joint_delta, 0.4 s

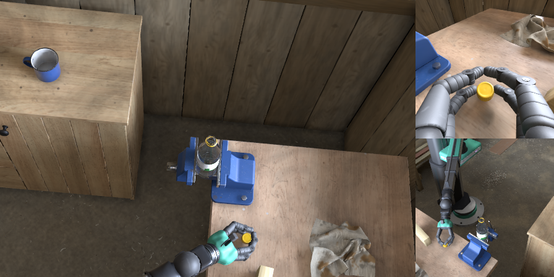R joints 54 131 158 0 -27 90, 633 -798 918, 52 -72 -46, -81 -59 0, 0, tips 18 -8 143, 18 6 142, -18 21 147, -18 -20 147. Torso joints 701. Camera 121 -580 2679, 42 -4 -91, 7 -99 7

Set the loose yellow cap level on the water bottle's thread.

R500500500500498500500t500500500i500499500m500484495r500516495 T545
